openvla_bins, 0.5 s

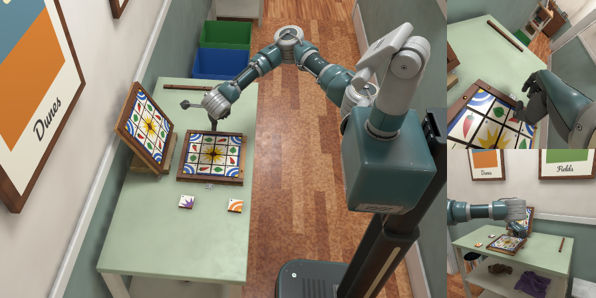R -30 -92 1475, 0 65 76, 8 -76 65, 12, tips 17 28 106, 17 66 108, 7 44 74, -10 41 66, -21 40 59. Base. Camera 1105, 0 -67 -74

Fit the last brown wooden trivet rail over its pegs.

128 128 128 128 128 128 33 128 128 128 128 128 128 128 128 128 128 128 128 128 128 128 128 105 128
